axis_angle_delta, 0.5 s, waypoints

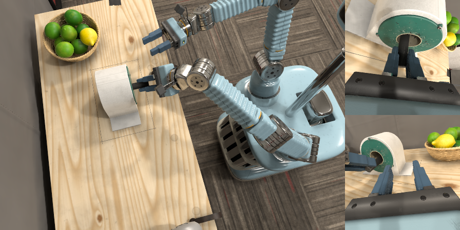R 588 -218 1022, 95 30 0, 30 -95 1, 44. L 643 -85 1010, 76 -34 -55, 0 -85 53, 20. Camera 638 361 1859, -7 -35 -93, -97 25 -2

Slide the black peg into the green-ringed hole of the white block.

right position: 0.0 0.0 0.0; rotation: -0.12 -0.06 0.99 0.1
left position: 0.6 0.0 -0.2; rotation: -0.11 -0.97 0.20 0.6; gripper: 4.4
